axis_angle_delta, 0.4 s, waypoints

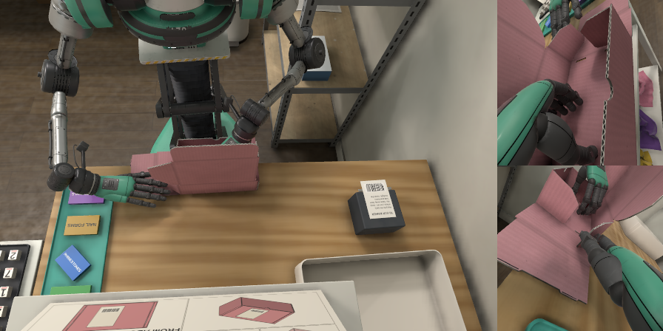R 443 -186 770, 4 27 -96, 12 95 27, 30, tips 55 104 75, 25 145 95, 5 152 104, -18 145 97, -40 121 88. L 399 88 797, 13 6 -99, -49 87 -1, 65, tips 14 -7 124, 21 -88 125, 4 -86 125, -12 -86 121, -28 -88 110. Base. Camera 818 50 1696, -42 11 -90, 15 99 5

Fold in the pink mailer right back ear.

right position: -4.5 5.0 -1.3; rotation: 1.00 -0.08 -0.05 5.1; gripper: 3.0; thumb: 0.0 0.0 0.1; index: 0.2 -0.2 0.2; middle: 0.0 0.2 -0.3; ring: 0.0 0.0 0.0; little: -0.1 0.2 -0.3
left position: -0.1 0.3 -1.1; rotation: 0.69 0.71 0.09 1.2; gripper: 4.5; thumb: 0.3 -1.0 0.0; index: 0.0 1.3 0.0; middle: 0.0 0.0 0.0; ring: 0.0 0.0 0.0; little: 0.0 0.0 0.0
base: 0.0 0.0 0.0
